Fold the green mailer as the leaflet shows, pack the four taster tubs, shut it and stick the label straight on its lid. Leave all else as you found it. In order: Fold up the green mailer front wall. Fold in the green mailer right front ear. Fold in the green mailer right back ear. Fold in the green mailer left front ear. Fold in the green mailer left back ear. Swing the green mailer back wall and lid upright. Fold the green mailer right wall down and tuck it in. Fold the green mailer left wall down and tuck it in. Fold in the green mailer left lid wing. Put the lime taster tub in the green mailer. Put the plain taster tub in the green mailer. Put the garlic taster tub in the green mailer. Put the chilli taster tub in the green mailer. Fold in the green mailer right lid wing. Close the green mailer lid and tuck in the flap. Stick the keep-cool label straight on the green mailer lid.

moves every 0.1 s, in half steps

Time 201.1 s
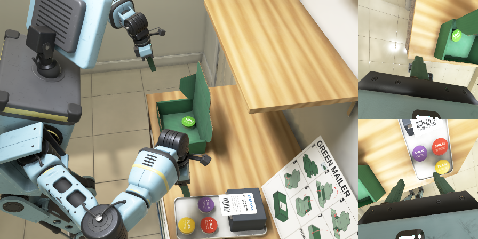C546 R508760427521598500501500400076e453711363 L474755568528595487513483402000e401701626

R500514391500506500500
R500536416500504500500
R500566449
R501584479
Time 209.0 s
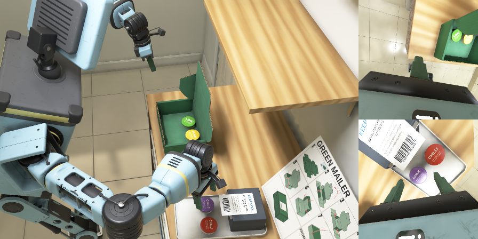C546 R524776427517598488443500418077e465714375 L474755568528595487513483402000e401702626

hold
hold
R499520502500498500500e503502503
R499540504500494500500e503508503
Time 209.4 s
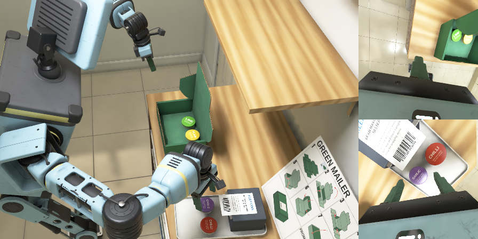C546 R524777427517598488444500417077e465714375 L474755568528595487513483402000e402702626

R499548502500492500500
R499544502500494500500
R499528502
R498508500500498500500
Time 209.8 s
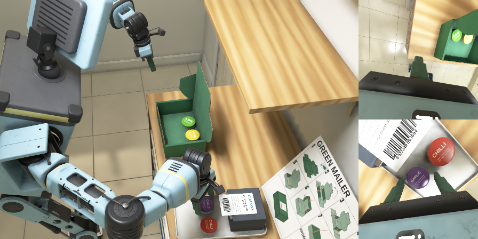C546 R524786428517598489447500415077e466718376 L474755568528595487513483402000e402701626

hold
R500500500500500500475
hold
hold
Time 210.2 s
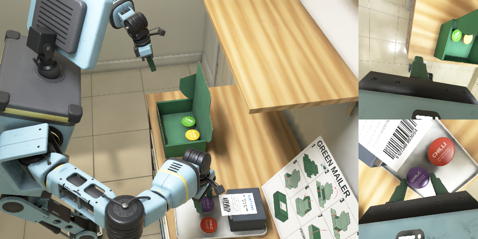C546 R524786428518598489448500415059e466718375 L474755568528595487513483402000e402701626

hold
hold
hold
R500500500500500500495
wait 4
R500456500
R500414500
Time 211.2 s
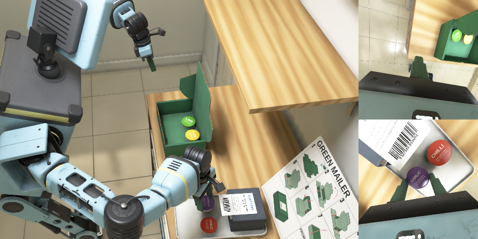C546 R524780428518598489448500415056e466716375 L474755568528595487513483402000e402701626

R498400507
R494412518500498500500
R486434545500490500500e509464520
R475460574500480500500
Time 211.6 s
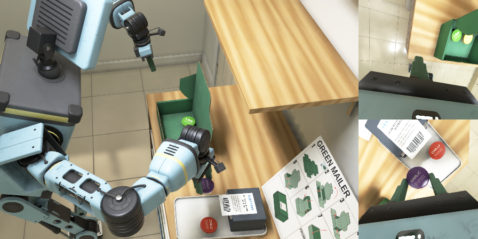C546 R521763435518598490452500412056e466709376 L474755568528595487513483402000e402701626

R467480601500474500500
R463492616500472500500
R460498621500472502500
R458496620500472502500e533488576
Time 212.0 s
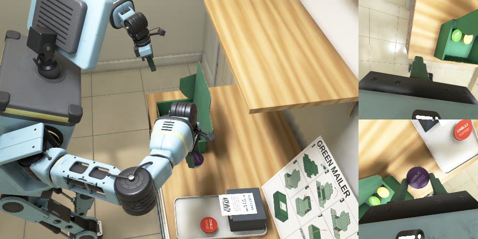C546 R513761460520598494472500404056e473706389 L474755568528595487513483402000e402701626

R458496620500470500500e528482580
R460496621502470500500
R460496621502472500500
R458498622500472500500
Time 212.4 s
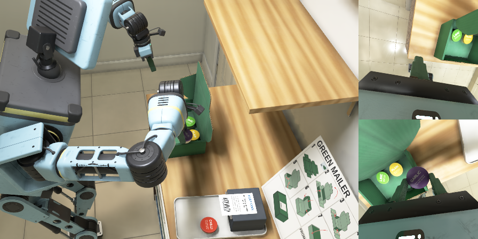C546 R504760487521598498494500400056e479703409 L474755568528595487513483402000e402701626

R458496622500470500500
R460500619502470500500
R466510605502474500500e500504591
R475528589500480500500e497510577
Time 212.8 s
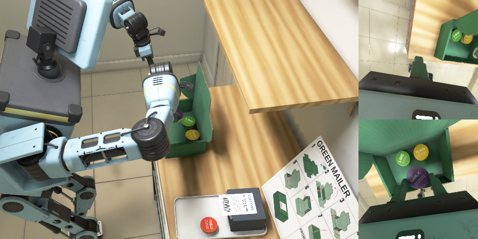C546 R496762511520598502515499401056e480704431 L474755568528595487513483402000e402701626

R487554565502488500500
R498576544
R504582526
R504576516500500500500
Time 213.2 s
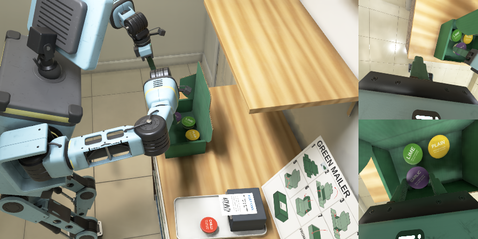C546 R496778520520598504518500402056e480712441 L474755568528595487513483402000e402702626

R502560508
R500546502
R500524500
hold
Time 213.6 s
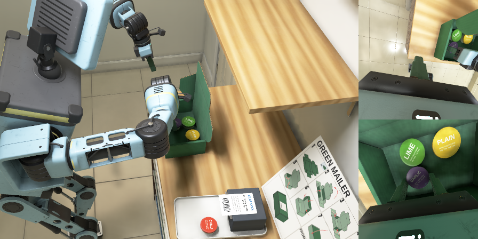C546 R496786521520598504518500402056e481718443 L474755568528595487513483402000e402702626

hold
hold
R501500498500500500511
hold
R500500500
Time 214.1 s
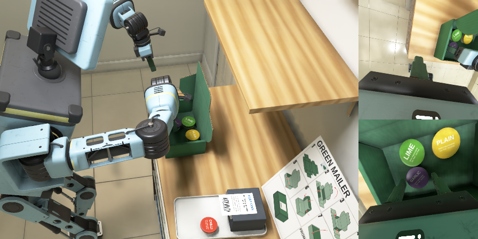C546 R496786521520598504518500402067e481718443 L474755568528595487513483402000e402702626

hold
R498492500
R494454500
R491416496
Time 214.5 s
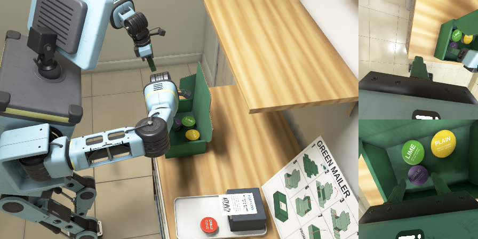C546 R495779521521598504518500402067e481716443 L474755568528595487513483402000e402702626

R490406486
R496418468500500500503
R514448431500504500500
R529476394498506500500e504478402
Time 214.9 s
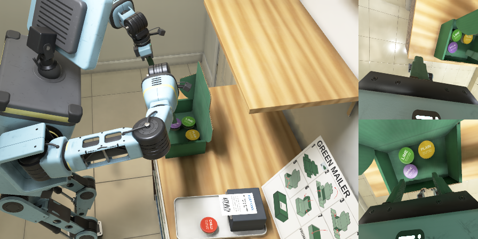C546 R496764510521598503516500401070e481706433 L474755568528595487513483402000e401702626

R537490375499508502500
R538494371500508502500
R538496371500506500500
R538494371500506500503
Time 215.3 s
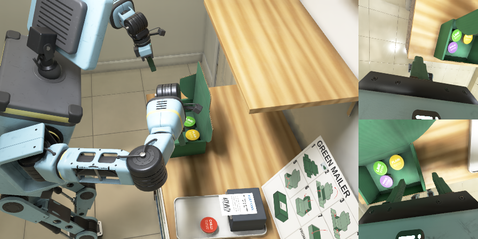C546 R503763485521598503512500401070e479706407 L474755568528595487513483402000e401702626

R540494371498508500500e466504389
R538496371498508500500e460504399
R538496371498508500500e456506408
R538494371500508500503e452510413
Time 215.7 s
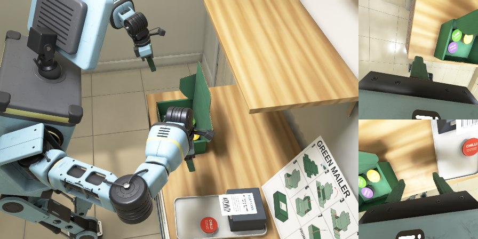C546 R513761452521598501506500400076e470707384 L474755568528595487513483402000e401702627

R538494371500506500500e450510422
R538496371498506500500
R538496371498508500500
R537498375500508500500
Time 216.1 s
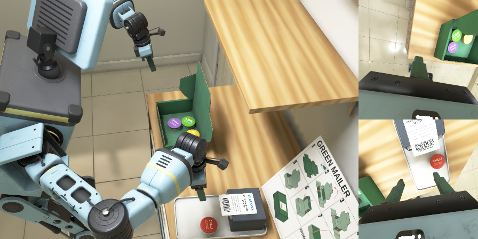C546 R520760427520598500501500400076e459710368 L474755568528595487513483402000e401702626

R533514393500506500500
R524534416498506499503
R514566449e486518485
R507584480
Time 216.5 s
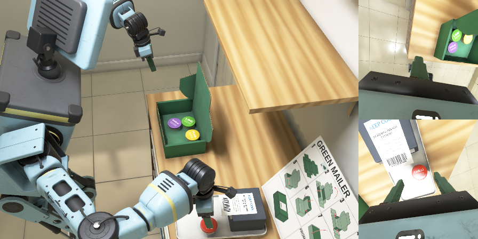C546 R525768409521598499497500400079e453714362 L474755568528595487513483402000e401702626

R501558496500500500500
R500520500
hold
hold
hold
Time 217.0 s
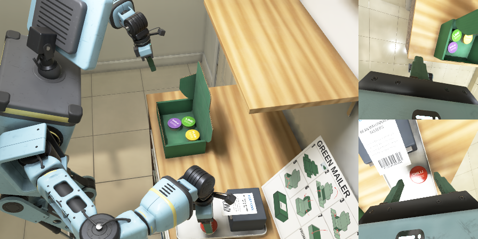C546 R526776408521598499497500400079e453716362 L474755568528595487513483402000e402702626

hold
R500520500
R498540500
R498548499
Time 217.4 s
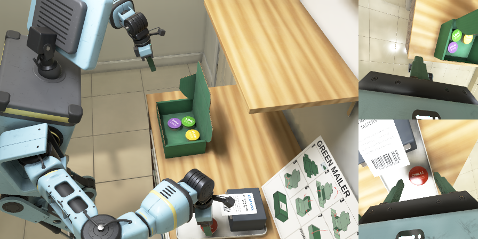C546 R525781408520598499497500400079e453718362 L474755568528595487513483402000e402702626

R500544498
R500528500
hold
hold
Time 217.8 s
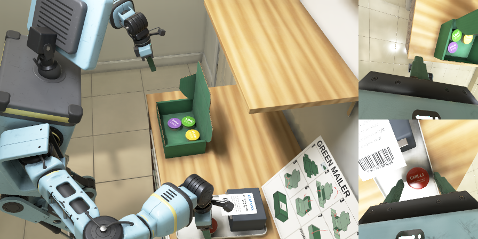C546 R525786408521598499497500400079e454720362 L474755568528595487513483402000e402702626

R500500500500500500473
hold
hold
hold
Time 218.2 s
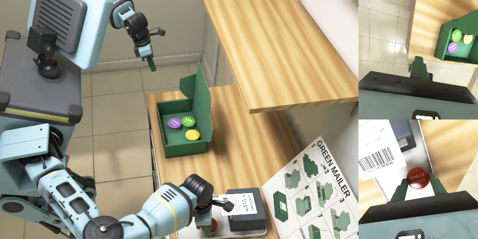C546 R525786408521598499497500400056e454720362 L474755568528595487513483402000e402702626

hold
hold
R500500500500500500495
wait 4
R500456500
R500414502
R498400507e496462499
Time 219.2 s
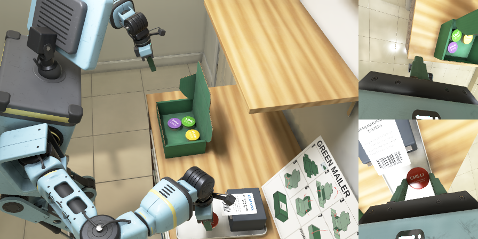C546 R526777408521598499497500400056e453717362 L474755568528595487513483402000e402701626

R494412518
R487434547500498500500
R478460576500494500500
R469480600500492500500
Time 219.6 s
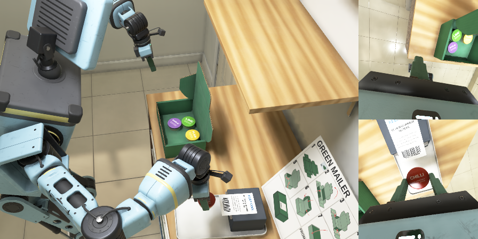C546 R522762421521598500500500400056e455712364 L474755568528595487513483402000e402702626

R463490618500492500500
R461496623500492502500e547482556
R461498623500492502500e546476563
R462496621500492500500
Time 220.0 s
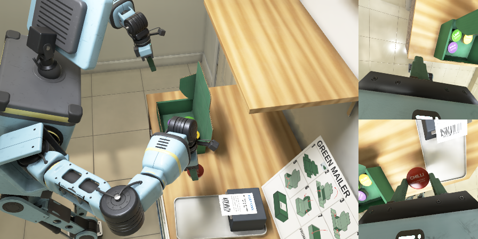C546 R513761448521598501506499400056e465707376 L474756568528595487513483402000e402701626

R462498621500492500500
R462494623502490500500
R462498621502492500500
R462496621502492500500e533482599
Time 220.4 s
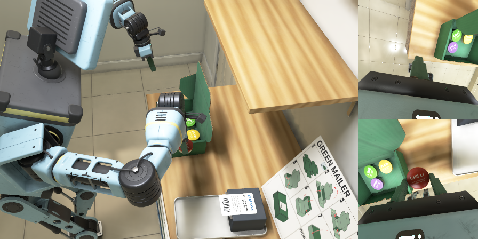C546 R505760475521598502512500401056e475705395 L474755568528595487513483402000e402702626

R462498619500492500500
R469510607500492500500
R476528593502492500500
R488554567
